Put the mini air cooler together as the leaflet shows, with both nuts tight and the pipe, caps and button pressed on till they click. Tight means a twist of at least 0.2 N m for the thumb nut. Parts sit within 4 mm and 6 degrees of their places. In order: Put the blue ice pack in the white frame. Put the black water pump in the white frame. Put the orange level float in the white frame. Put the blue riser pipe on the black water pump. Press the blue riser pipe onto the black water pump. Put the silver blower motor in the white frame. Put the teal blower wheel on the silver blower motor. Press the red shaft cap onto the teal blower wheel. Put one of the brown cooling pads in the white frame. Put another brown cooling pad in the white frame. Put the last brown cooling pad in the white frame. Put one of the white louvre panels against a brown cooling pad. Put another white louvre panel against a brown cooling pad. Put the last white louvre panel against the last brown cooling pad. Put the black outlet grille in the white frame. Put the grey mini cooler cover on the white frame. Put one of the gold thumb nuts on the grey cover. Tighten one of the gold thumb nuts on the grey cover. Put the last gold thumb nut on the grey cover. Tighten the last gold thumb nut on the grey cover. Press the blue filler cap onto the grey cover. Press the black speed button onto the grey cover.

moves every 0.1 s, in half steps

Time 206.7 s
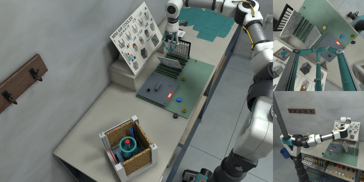C551 R539736519499600501465500406003t500493699i508504699m493504699e625660490

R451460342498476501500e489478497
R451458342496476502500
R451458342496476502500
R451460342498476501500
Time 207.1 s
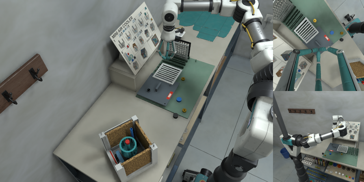C551 R531730492498600500479499402003t500493699i508504699m493504699e622656489

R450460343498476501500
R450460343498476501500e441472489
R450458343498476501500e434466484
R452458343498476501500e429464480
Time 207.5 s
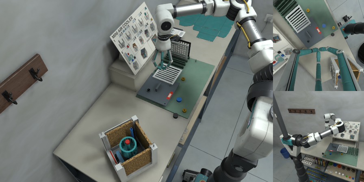C551 R523724469497600500491499400003t500493699i508504699m493504699e612651487

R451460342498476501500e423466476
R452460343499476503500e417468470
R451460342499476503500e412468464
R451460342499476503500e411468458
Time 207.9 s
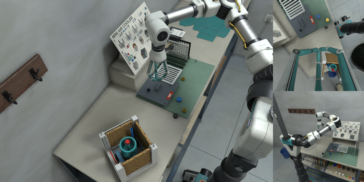C551 R514718443497600499506499400003t500493699i508504699m493504699e596644481

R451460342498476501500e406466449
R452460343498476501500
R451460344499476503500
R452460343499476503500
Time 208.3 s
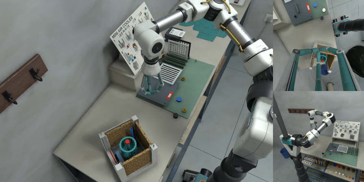C551 R504710413496600498522499402003t500493699i508504699m493504699e578638471

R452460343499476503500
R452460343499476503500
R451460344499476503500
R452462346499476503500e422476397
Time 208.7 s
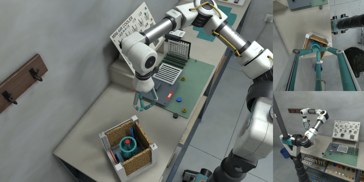C551 R495703386496600498536500407003t500493699i508504699m493504699e561633455

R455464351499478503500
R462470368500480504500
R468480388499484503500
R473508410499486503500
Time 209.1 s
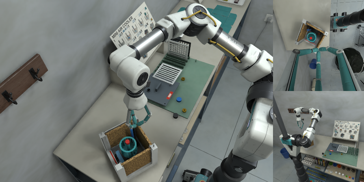C551 R488699364495600498546500411003t500493699i508504699m493504699e550630436

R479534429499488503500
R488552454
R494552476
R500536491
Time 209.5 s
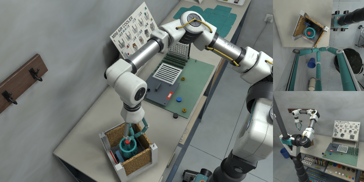C551 R486706357494600497550501413003t500493699i508504699m493504699e545633430

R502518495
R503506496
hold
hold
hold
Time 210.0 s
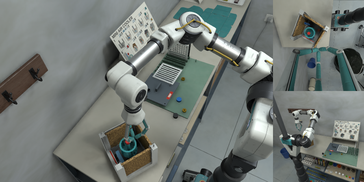C551 R486709357494600497550500413003t500493699i508504699m493504699e544634430

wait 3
R501500497
hold
hold
B501496500
B504485500
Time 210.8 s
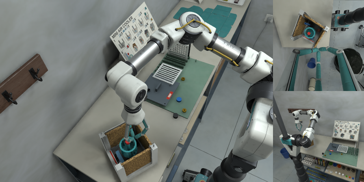C551 R486709357494600497550500413003t500493699i508504699m493504699e544634431

R502498499 B507473500
B508469500
B506477500
hold
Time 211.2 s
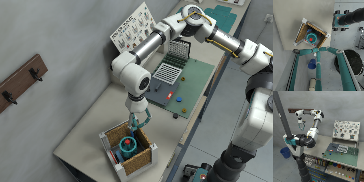C551 R490709371493600496550500413003t500493699i508504699m493504699e548634442

hold
hold
hold
hold
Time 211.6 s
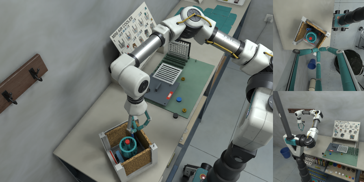C551 R488709366494600497550501413003t500493699i508504699m493504699e546634439

hold
hold
hold
hold
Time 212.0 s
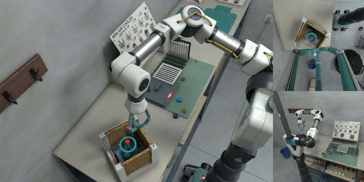C551 R489709368494600497550500413003t500493699i508504699m493504699e547634441

hold
hold
hold
R506508515500492500500t500492500i505503500m495503500
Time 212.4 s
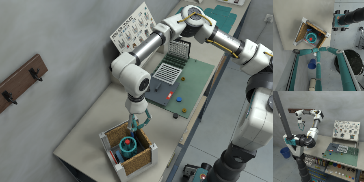C551 R489709368494600497550500413004t500493699i508504699m492504699e547634441

R513518541500484500500t500487500i509506500m490506500
R524532576503472501500t500484500i513508500m487508500
R533542601503462501500t500484500i514508500m485509500
R539552620503452501500t500484500i515508500m485509500
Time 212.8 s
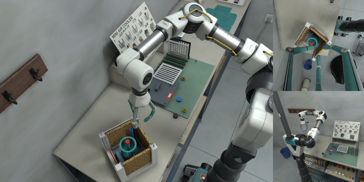C551 R492715381494600497564502423043t500471699i524514699m476514699e551637451

R543558632503448501500t500483500i515509500m485509500
R544562638503446501500t500484500i515509500m485508500
R544562638503446501500t500484500i515509500m485508500
R544562638504446500500t500484500i515508500m485508500
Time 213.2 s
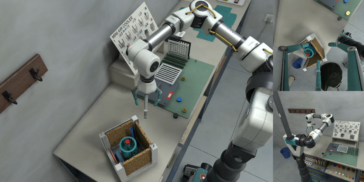C551 R500726405494600495585503448088t500449699i544525699m456525699e563646471

R543562636504444500500t500483500i515508500m486509500e588546589
R543562636504444500500t500483500i515508500m486509500
R543562636503444501500t500484500i515509500m485509500
R543560636504446503500t500484500i514509500m485508500
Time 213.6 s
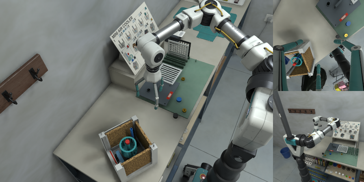C551 R507737430495600495598504478134t500426700i564537700m437537700e578654486

R542562639504446503500t500484500i514509500m485508500
R542560639504446503500t500488500i510506500m490506500
R544562638503444501500i506503500e594540542
R544562638503444501500
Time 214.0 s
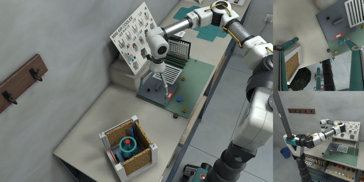C551 R514746451495600495600505507163t500412699i576544699m424544700e595663495

R544560638504444503500
R542560639504446503500
R544560638504446503500
R544560638504444503500
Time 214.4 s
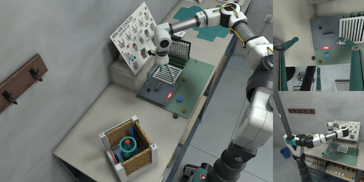C551 R522759478496600494590506542164t500411700i577544700m424544700e610669500

R544560638504444503500e556530510
R542562639504444503500e542526506
R543560636504446503500
R540556626504450503500
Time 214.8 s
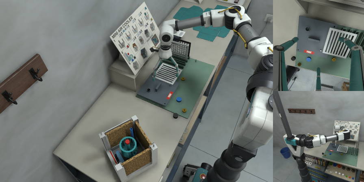C551 R530770503496600494572507569164t500411700i577544700m424544700e618674501

R537550612504454503500
R530546591504462503500
R522546568503472501500
R514546542503482501500
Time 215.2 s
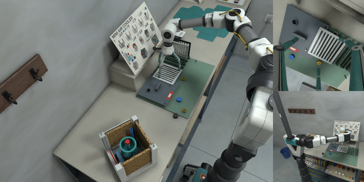C551 R535778519497600494555507583164t500411700i577544700m424544700e620678501

R507544521
R504532507501496502500
hold
hold
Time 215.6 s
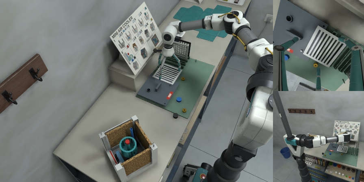C551 R535784521497600494553507585164t500411700i577544700m424544700e619681501

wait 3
R501496497
R501494497
hold
hold
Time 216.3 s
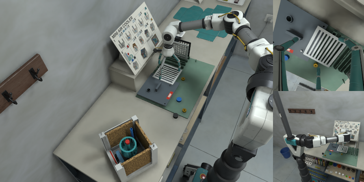C551 R535784521496600494553507585164t500411700i577544700m424544700e619681501

R501496497
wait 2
Rt500505500i505503499m494503499
hold
Rt500505500i505503499m495503499
